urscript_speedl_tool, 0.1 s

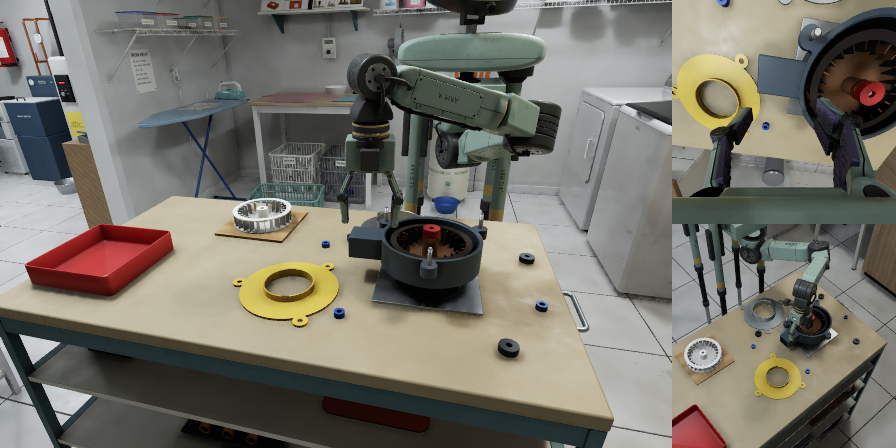R 54 303 685, -1 100 0, 99 1 -11, 79. Base. Camera 456, -1 42 91, 100 3 0

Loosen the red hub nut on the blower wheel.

speedl(in_tool([0.080, 0.212, -0.011, -0.03, 0.00, 1.47]), a=5)
rq_move(159)
set_base([0.000, 0.000, 0.00])
